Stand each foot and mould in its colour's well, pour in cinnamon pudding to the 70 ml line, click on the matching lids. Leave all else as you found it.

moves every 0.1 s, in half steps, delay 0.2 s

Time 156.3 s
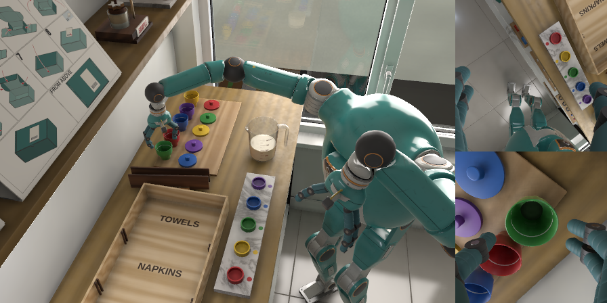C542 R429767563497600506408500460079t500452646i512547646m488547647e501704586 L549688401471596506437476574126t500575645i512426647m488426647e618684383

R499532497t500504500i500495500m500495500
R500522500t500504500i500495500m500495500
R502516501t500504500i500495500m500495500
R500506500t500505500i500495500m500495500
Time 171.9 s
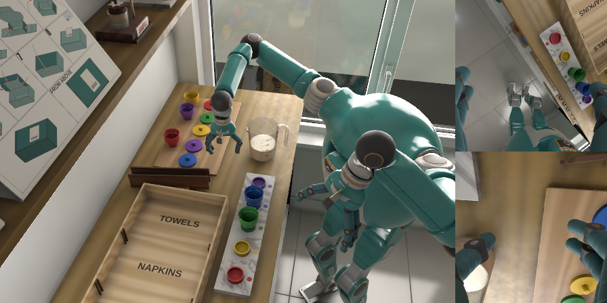C542 R486764553501600508401500511079t500451645i512548647m488547647e520693611 L549688401471596506437476574126t500575645i512426647m488426647e619684383

R450502593504500500500
R450504593506500501500
R449504595506500501500
R449502595507500499500
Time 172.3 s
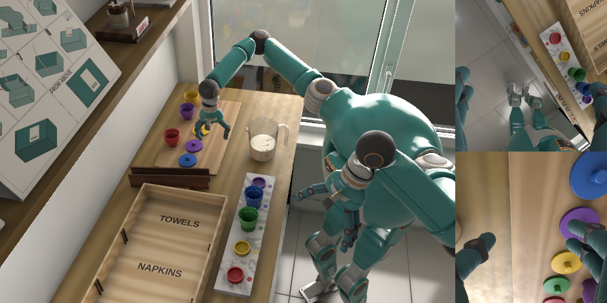C542 R476765571501599511401500511079t500451645i512548647m488547647e526693618 L549688401471596506437476574126t500575645i512426647m488426647e619684383

R450502593
R451502592504498500500
R452502594506498501500
R452504594506500501500
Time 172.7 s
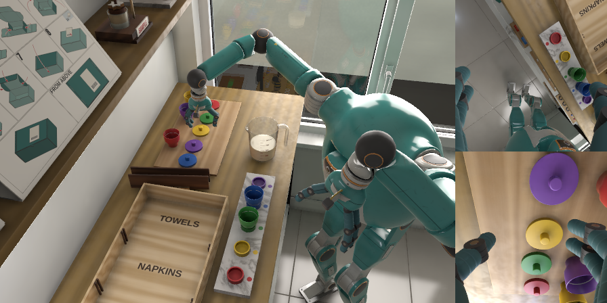C542 R463766594502599515401500511079t500451645i512548647m488547647e528694619 L549688401471596506437476574126t500575645i512426647m488426647e619684383

R451504592506500501500
R451502592507500499500
R452502588
R460502574504500500500e474506476
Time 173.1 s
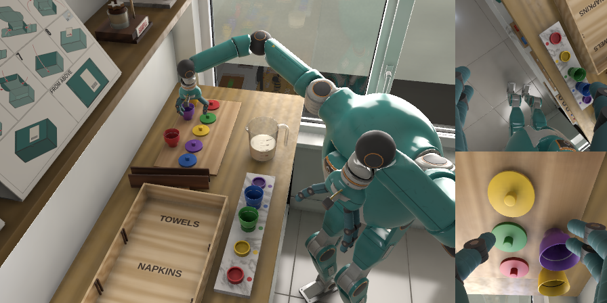C542 R454766612502598518401500511079t500451645i512548647m488547647e524696617 L549688401471596506437476574126t500575645i512426647m488426647e619684383

R470502554
R482498527
R496500512
hold
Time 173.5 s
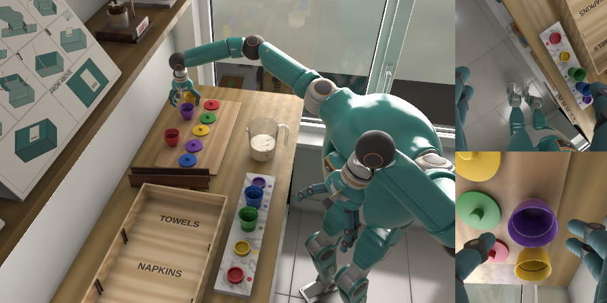C542 R447767625502598520401500511079t500451645i512548647m488547647e519697613 L549688401471596506437476574126t500575645i512426647m488426647e619684383

hold
hold
hold
hold
R499500497
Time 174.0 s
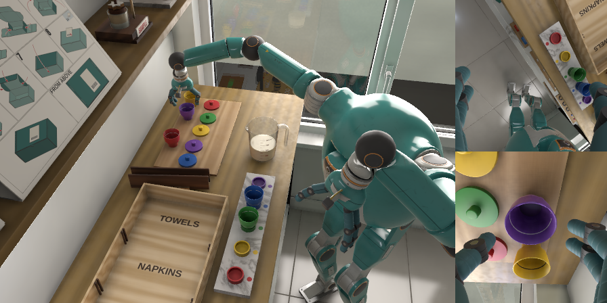C542 R447767625502598520401500511079t500451645i512548647m488547647e520697613 L549688401471596506437476574126t500575645i512426647m488426647e619684383

hold
hold
hold
R501520503t500505500i500495500m500495500
R502538505
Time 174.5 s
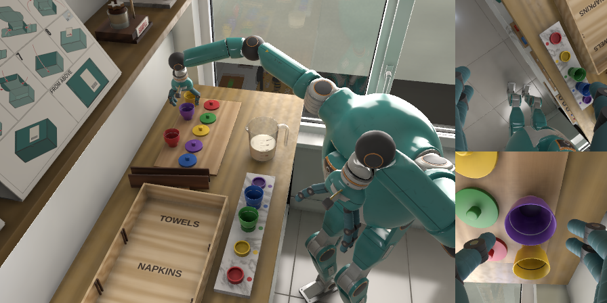C542 R447767624502598520401500511079t500451645i512548647m488547647e519697613 L549688401471596506437476574126t500575645i512426647m488426647e619684383

R503538504i500495500m500495500
R501528503t500503500i500495500m500495500
R500518500t500504500i500495500m500495500
R500512500t500504500i500495500m500495500
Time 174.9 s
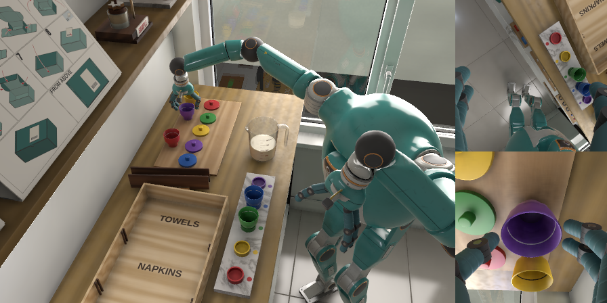C542 R447775625502598520401500511068t500457645i512541647m488541647e519699612 L549688401471596506437476574126t500575645i512426647m488426647e619684383

Rt500505500i500495500m500495500
R500498500t500505500i500495500m500495500
R500486500t500500501i500495500m500499500
R502472496t500502500i500499500m500498500
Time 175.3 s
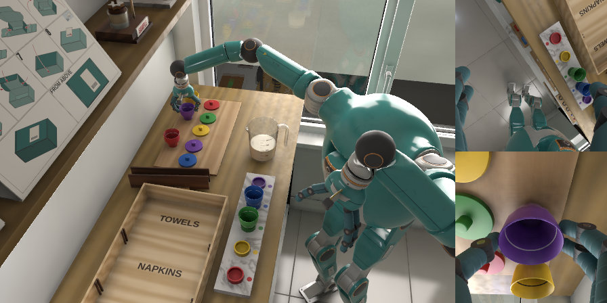C542 R447775625502598520401500511060t500460646i512537647m488538647e518699612 L549688401471596506437476574126t500575645i512426647m488426647e619684383

R515460476t500507499i500497499m500495499
R532456456t500512498i500494499m500492499
R545468435t500513498i500492499m500491499
R555484420i500491499m500490499
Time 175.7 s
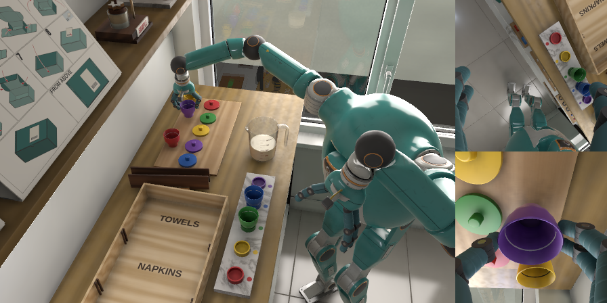C542 R451768620502598520401500511059t500461646i512536646m488537647e523696615 L549688401471596506437476574126t500575645i512426647m488426647e619684383

R559496416t500512498
R560498414
R560500414
R560500414
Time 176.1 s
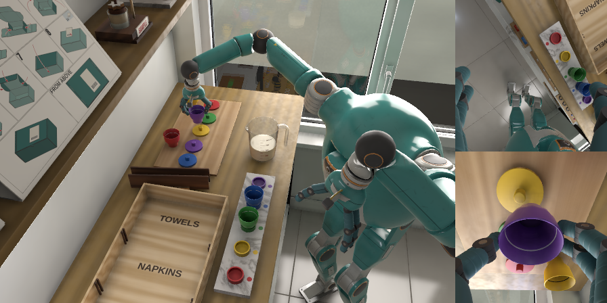C542 R465765600502598521401500511058t500461645i512536646m488537647e529694620 L549688401471596506437476574126t500575645i512426647m488426647e619684383

R559500416
R557500415
R558500413
R561500412
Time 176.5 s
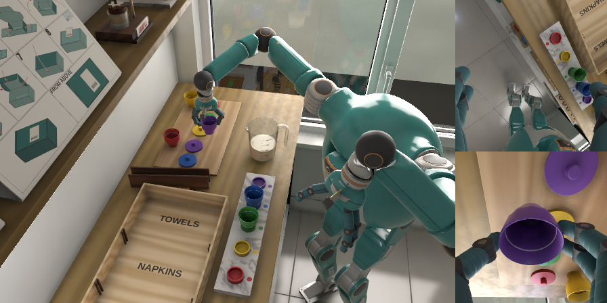C542 R478765581502598521401500511058t500461645i512536646m488537647e530693620 L549688401471596506437476574126t500575645i512426647m488426647e619684383

R560498414
R560498414
R560500414498500499500
R559500416e461492458
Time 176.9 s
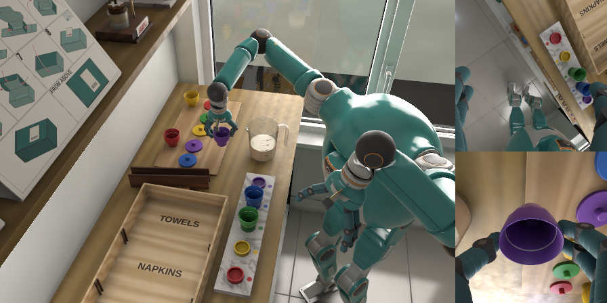C542 R492765562502598521401500511058t500461645i512536646m488537647e525693616 L549688401471596506437476574126t500575645i512426647m488426647e619684383

R558498413e454492449
R559498411e451496443
R562502415e450498436
R559498416e452494428
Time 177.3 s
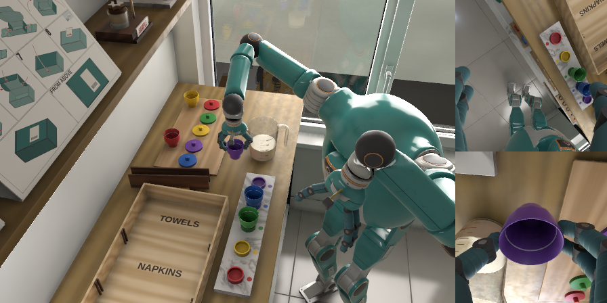C542 R504765545502598521401500511058t500461645i512536646m488537647e514692605 L549688401471596506437476574126t500575645i512426647m488426647e619684383

R559498416498500499500e454494418
R557500419e460492412
R545500433
R535498450
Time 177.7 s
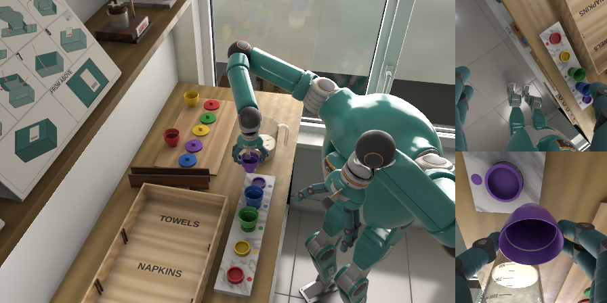C542 R518764525502598521401500510058t500461645i512536646m488537647e504691587 L549688401471596506437477574126t500575645i512426647m488426647e618684383

R517500475
hold
R500500500
hold
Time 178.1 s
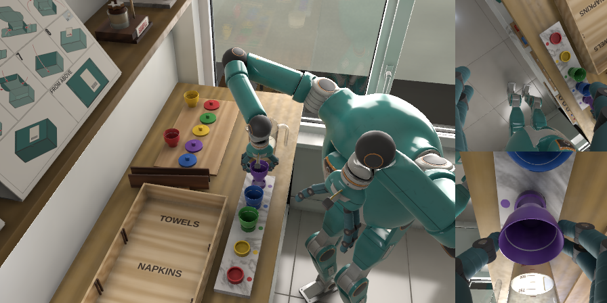C542 R521764521502598521401500511058t500461645i512536646m488537647e501691579 L549688401471596506437476574126t500575645i512426647m488426647e618684383

hold
R500506500
R500512500501500498500
R500514500
R497516501
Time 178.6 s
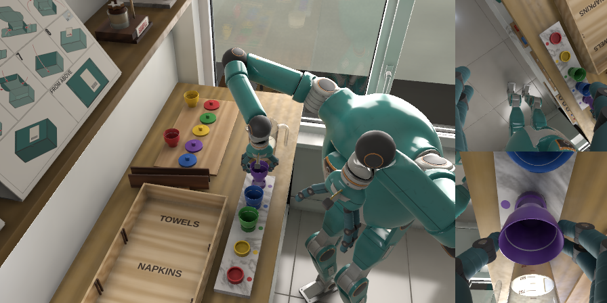C542 R521766520503598521401501511058t500461645i512536646m488537647e501691579 L549688401471596506437476574126t500575645i512426647m488426647e619684383

R499522502
R502524501
R501522498
R500520500
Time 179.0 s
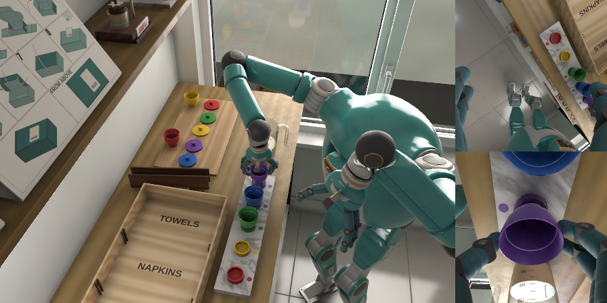C542 R521771521503598521401501511058t500461645i512536646m488537647e500694578 L549688401471596506437476574126t500575645i512426647m488426647e619684383

R500512500
hold
hold
R500498500t500509499i500493499m500493499
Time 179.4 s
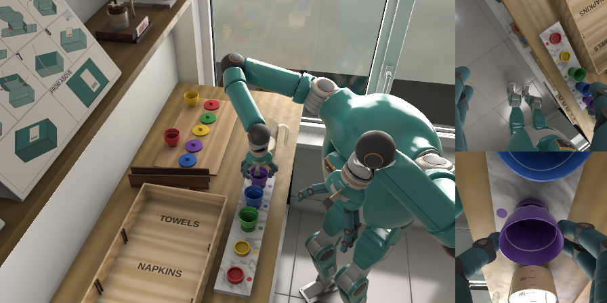C542 R521773520503598521401501511058t500462645i512536646m488537647e500695577 L549688401471596506437476574126t500575645i512426647m488426647e619684383

R498498499t500503500i500498500m500497500
R498498499t500499500i500501500m500501500
R500496500t500498500i500502500m500502500
R500482500t500497500i500503500m500503500
R500464500500498500500t500496500i500504500m500504500
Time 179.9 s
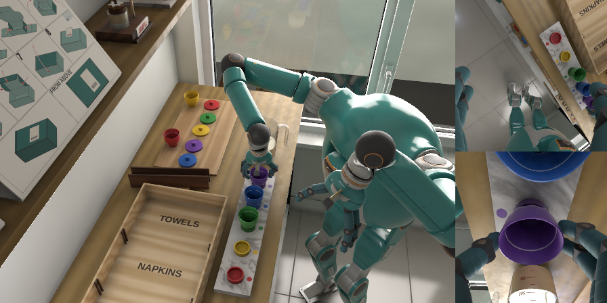C542 R521772520503598521401501511061t500460646i512537647m488538647e500695577 L549688401471596506437476574126t500575645i512426647m488426647e618684383

R498438504500492500500t500492500i500510500m500509500
R495416509500484500500
R490406520500478500500t500496500i500506500
R482408536500474500500
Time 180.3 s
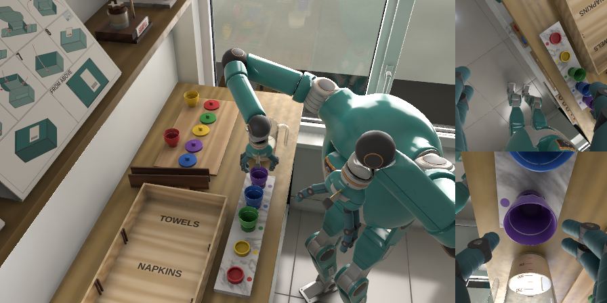C542 R521759521501598521400500504076t500453646i512545647m488546647e503689581 L549688401471596506437476574126t500575645i512426647m488426647e618684383

R470422554500470500500
R461442572502470501500
R454468584502472501500
R452490590503472499500
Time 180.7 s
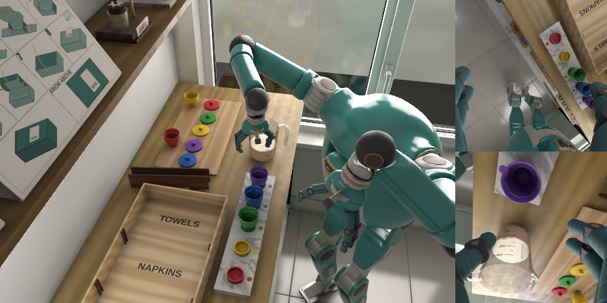C542 R513741535496598520402500480079t500452646i512547647m488547647e511685595 L549688401471596506437476574126t500575645i512426647m488426647e619684383

R452506594503472499500
R452516592502472501500
R451520592502470501500
R451522592500470500500
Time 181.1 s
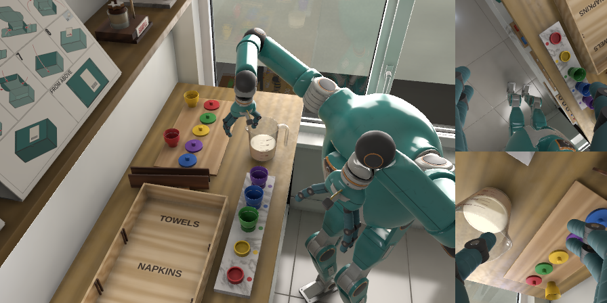C542 R504742553493598520407501463079t500452646i512547647m488548647e524689614 L549688401471596506437476574126t500575645i512426647m488426647e619684383

R452522592500470500500
R452522592502470501500e565516545
R451522592502470501500e558516536
R452522590501470503500e552510527
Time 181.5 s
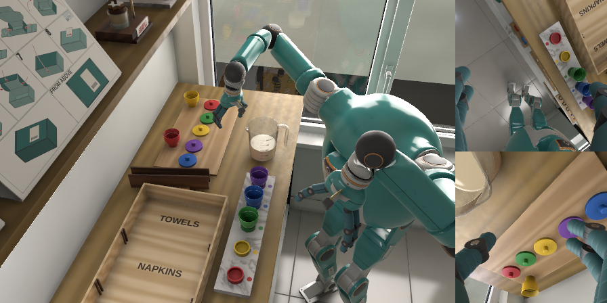C542 R493747573489598517418501443079t500452646i512547647m488548647e540692626 L549688401471596506437476574126t500575645i512426647m488426647e619684383

R453522591502470501500e545508521
R452522592500470500500e536508517
R452522592500472500500e528506512
R452520590502472501500e519502507
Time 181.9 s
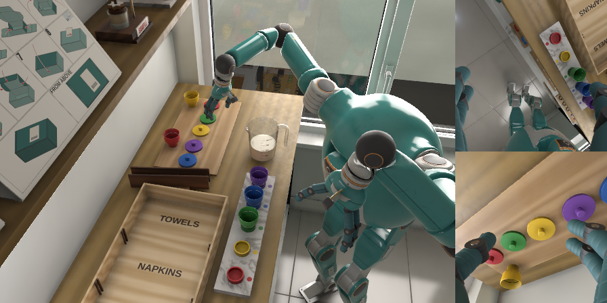C542 R481753596485598513435500424079t500452646i512547647m488548647e550695631 L549688401471596506437476574126t500575645i512426647m488426647e619684383

R453524591502470501500e510504503
R452522590502470501500e504504502
R452522592502470501500e494504499
R452522592500470500500e484502496
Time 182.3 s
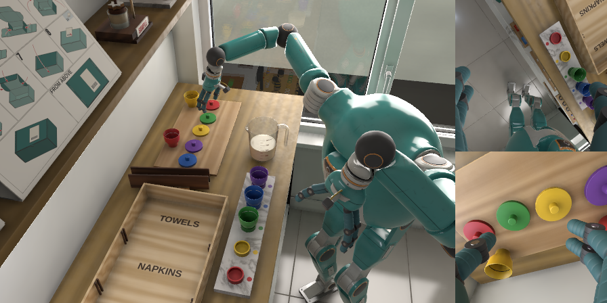C542 R470758616482598510453500412079t500452646i512547647m488548647e552695632 L549688401471596506437476574126t500575645i512426647m488426647e618684383

R452522590500470500500e473502491
R452522590502470501500e464502486
R452524590502472501500
R453520586500472500500
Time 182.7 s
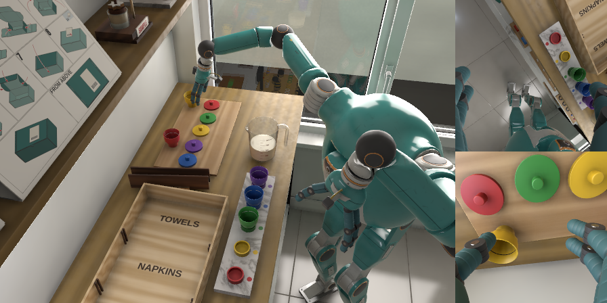C542 R459763636481598505473500404079t500452646i512547647m488548647e546696630 L549689401471596506437476574126t500575645i512426647m488426647e618684383

R463518573500476500500
R472512555502482501500
R484504532
hold
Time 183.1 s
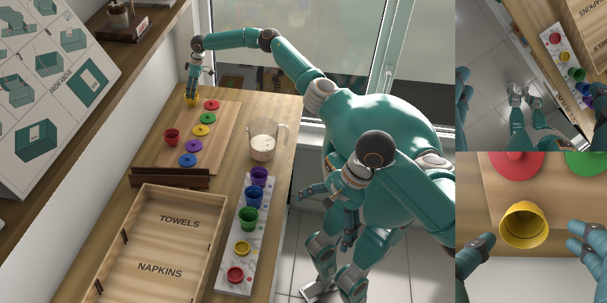C542 R452767649480598502488499401079t500452646i512547647m488548647e533696623 L549688401471596506437476574126t500575645i512426647m488426647e618684383

hold
hold
R497518496t500505500i500496500m500496500
R497536492t500506500i500495500m500495500
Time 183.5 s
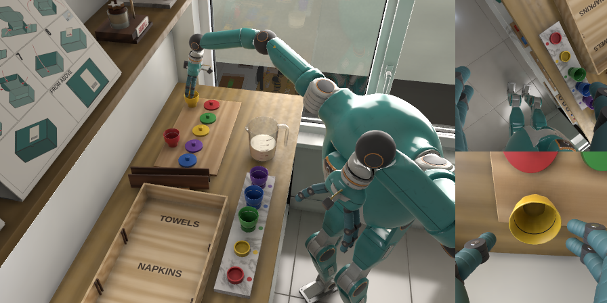C542 R451767651479598502489500401079t500452646i512547647m488548647e531696622 L549688401471596506437476574126t500575645i512426647m488426647e618684383

R499538493500498500500i500495500
R501528498t500504500i500495500m500495500
R500518500t500504500i500495500m500495500
R500510500t500504500i500495500m500495500
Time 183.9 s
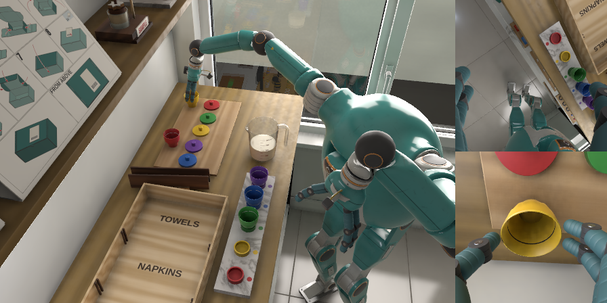C542 R451774650480598502490500401067t500458646i512541647m488542647e530697621 L549688401471596506437476574126t500575645i512426647m488426647e618684383

R500504500t500505500i500495500m500495500
R500500500t500505500i500495500m500495500
R500488500t500501500i500499500m500499500
R501470498t500505499i500497499m500496499
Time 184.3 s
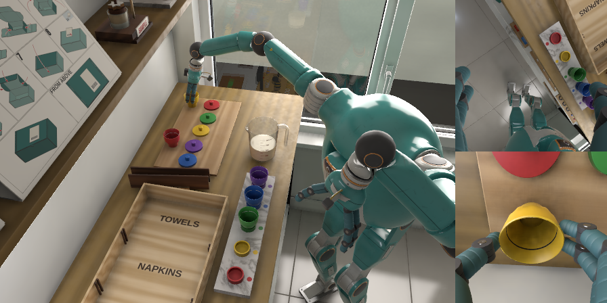C542 R451775649480598502490500401060t500461646i512538647m488538647e529697621 L549688401471596506437476574126t500575645i512426647m488426647e618684383

R505448482t500510498i500493499m500493499
R510434463500498500500t500512498i500491499m500491499e540486523
R518442435500496500500e546484524
R522462413500496500500t500512498i500490499m500490499
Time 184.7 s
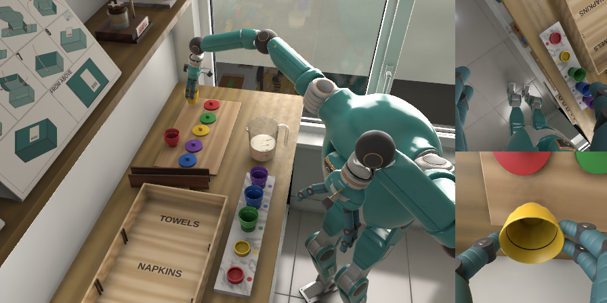C542 R452763644479598502491500400059t500462645i512537646m488538647e535695624 L549688401471596506437476574126t500575645i512426647m488426647e618684383

R525478398500494500500i500491499
R526488392
R528494393498496499500
R527496395498494499500
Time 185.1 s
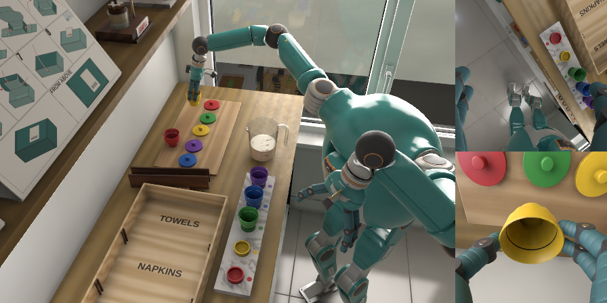C542 R458759621479598502494501400058t500462645i512537646m488538647e544693628 L549688401471596506437476574126t500575645i512426647m488426647e618684383

R528494393498494499500e504502502
R528494393498494499500e496504500
R528494393498494499500e488502496
R528494393
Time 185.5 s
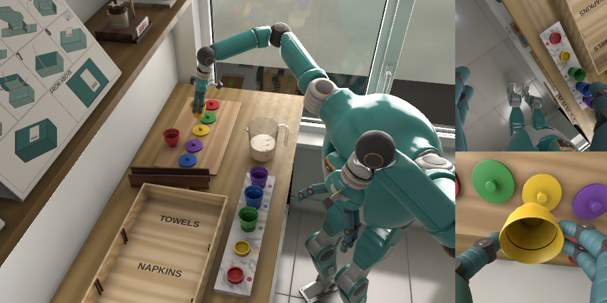C542 R464757601479598501498500400058t500462645i512537646m488538647e545693629 L549688401471596506437476574126t500575645i512426647m488426647e618684383

R527496395500496500500
R527494395500494500500
R528494393498494499500
R528494393498494499500
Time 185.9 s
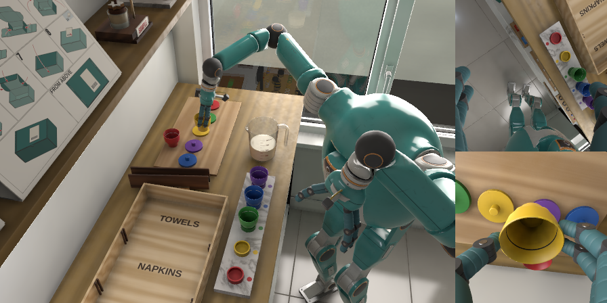C542 R471756574479598501502501400058t500462645i512537646m488538647e539692626 L549688401471596506437477574126t500575645i512426647m488426647e619684383

R528494393498494499500
R528494393498496499500
R526494392498496499500
R528494393498494499500
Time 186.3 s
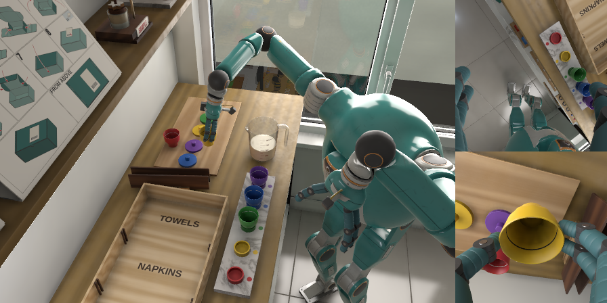C542 R477755554479598499505500400058t500462645i512537646m488538647e527692618 L549688401471596506437477574126t500575645i512426647m488426647e619684383

R527492395498494499500e441494436
R527492395500494500500e443488428
R528494393e445488420
R528494393498496499500
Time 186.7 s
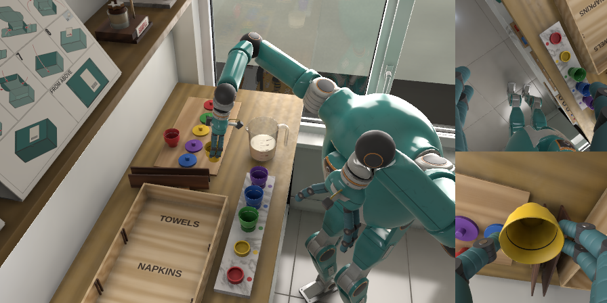C542 R484753527479598498510500400058t500462645i512537646m488538647e514691603 L549688401471596506437477574126t500575645i512426647m488426647e619684383

R529494396498494499500
R529494396498494499500
R528494393500494500500
R528492393499494502500e477488396
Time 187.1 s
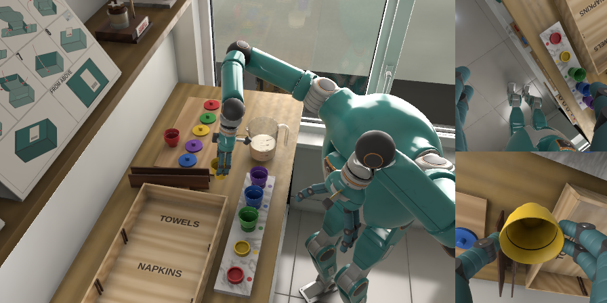C542 R490751504480598497514500401058t500462645i512537646m488538647e503690583 L549688401471596506437477574126t500575645i512426647m488426647e618684383

R530492394497494501500
R529494396498496499500
R528496397500496500500
R528494393500494500500
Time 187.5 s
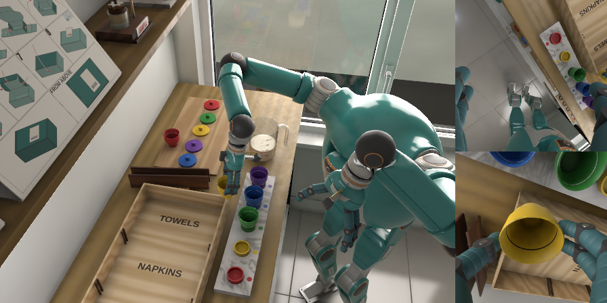C542 R495750483480598497517500401058t500462645i512537646m488538647e499688560 L549688401471596506437477574126t500575645i512426647m488426647e619684383

R528498393498494499500e514500395
R527508399497494501500e520500405
R524534414499494502500
R519558429
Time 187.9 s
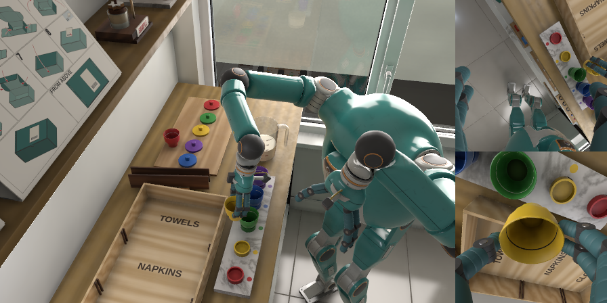C542 R502751457480598496522500402058t500462645i512537646m488538647e502689536 L549688401471596506437477574126t500575645i512426647m488426647e618684383

R511566456500496500500
R505556482
R501532498497498501500
hold
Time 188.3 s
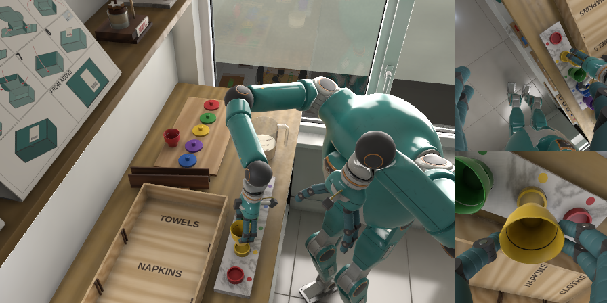C542 R504763449480598496524501403058t500462645i512537646m488538647e504696525 L549689401471596506437476574126t500575645i512426647m488426647e618684383

hold
hold
R500504500
R500508500503500499500
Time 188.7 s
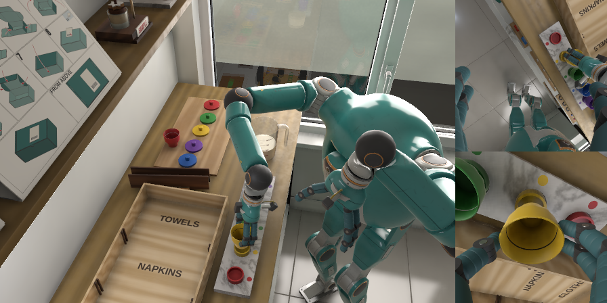C542 R505764449480598495524500403058t500462645i512537646m488538647e503697526 L549688401471596506437476574126t500575645i512426647m488426647e619684383

R502512501
R500516500
R500522500
R500524500
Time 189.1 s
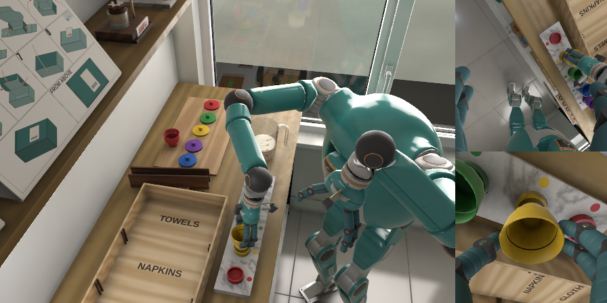C542 R505767449480598496524501403058t500462645i512537646m488538647e503698525 L549688401471596506437476574126t500575645i512426647m488426647e619684383

R500522500
R500520500
hold
hold
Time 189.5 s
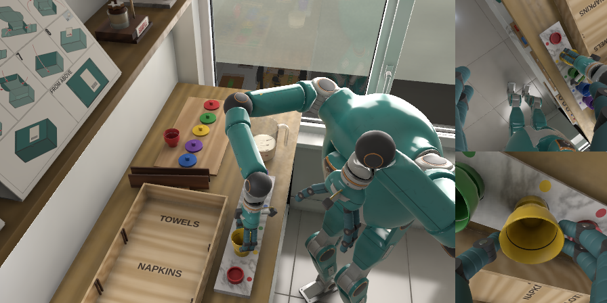C542 R505772449480598496524501403058t500462645i512537646m488538647e503701524 L549688401471596506437476574126t500575645i512426647m488426647e619684383

R500500500
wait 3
R502500501
hold
hold
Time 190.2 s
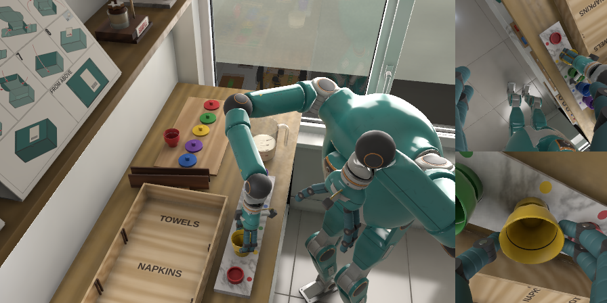C542 R505772450480598496524501403058t500462645i512537646m488538647e503701524 L549688401471596506437476574126t500575645i512426647m488426647e619684383

hold
R500498500t500506499i500495499m500495499
Rt500501500i500499500m500499500
R500498500t500499500i500502500m500502500
R500496500t500497500i500503500m500503500
R500482500t500496500i500504500m500504500
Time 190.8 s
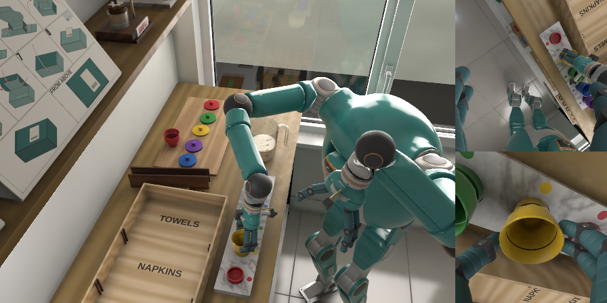C542 R505772450480598496524501403060t500461645i512537646m488538647e503701524 L549688401471596506437476574126t500575645i512426647m488426647e619684383

R498466504t500492500i500508500m500507500e502476505
R490448520t500493500i500508500m500507500e498466521
R480438539t500495500e491464545
R467454564e483472568
